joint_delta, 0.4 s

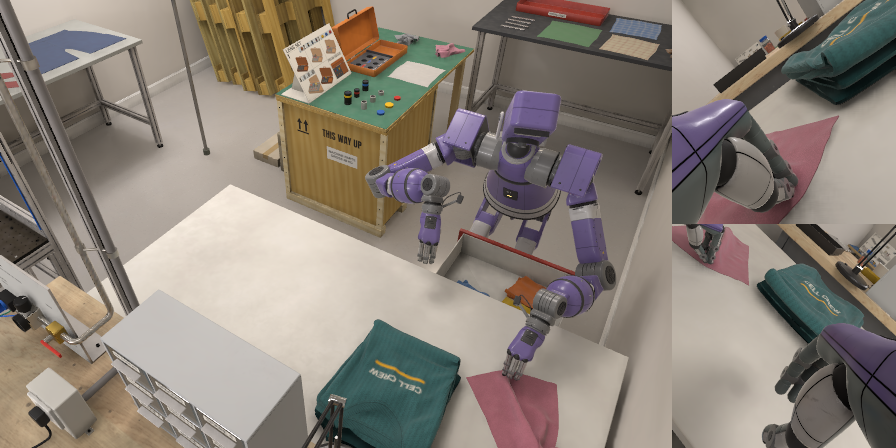R joints 86 45 -44 133 50 -93 46, 477 -107 913, 5 2 -100, 94 34 5, 31, tips 15 24 124, 21 70 125, 4 70 125, -12 71 122. L joints 66 33 -23 93 25 -54 19, 680 237 815, 37 -4 -93, -93 9 -37, 0, tips 13 -45 123, 19 -51 126, 3 -50 125, -13 -47 122. Torso joints 324. Base. Camera 1580 288 2067, -62 -42 -67, -55 83 -2

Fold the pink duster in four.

R500500500500500500500499t500500500i500500500m500500500r500500500 L480507503530496488510501t504486494i500513495m501504498r500500500 B500500500
